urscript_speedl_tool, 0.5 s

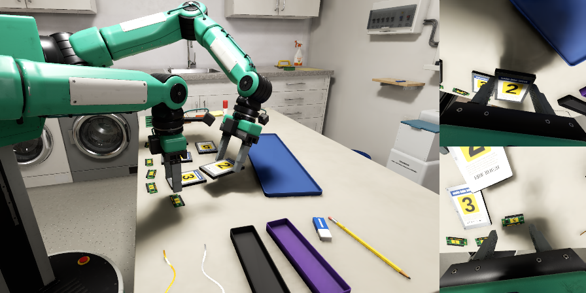R -111 303 537, 1 100 0, 40 0 -92, 63. L 23 300 627, -33 91 -24, 57 -1 -82, 69. Camera 1163, 0 38 93, 100 0 0

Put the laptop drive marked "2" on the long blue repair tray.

speedl(in_tool([0.000, 0.000, -0.014, 0.00, 0.00, 0.00]), a=5) # right
rq_move(109) # right
speedl(in_tool([0.205, -0.110, -0.082, -0.35, -0.01, -0.76]), a=5) # left
rq_move(117) # left
